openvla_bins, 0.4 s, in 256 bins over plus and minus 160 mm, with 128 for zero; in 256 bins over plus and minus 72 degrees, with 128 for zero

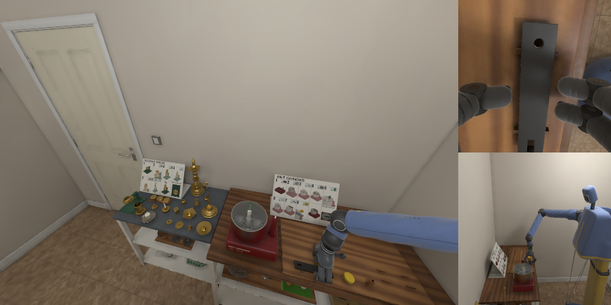R 458 603 793, 1 88 48, -24 47 -85, 46, tips 0 -35 159, 15 33 160, -15 33 160. Base. Camera 1761, -1 -87 -50

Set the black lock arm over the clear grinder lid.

128 142 135 128 128 128 78 128 128 128 128 128 128 128 128 128 128 128 128
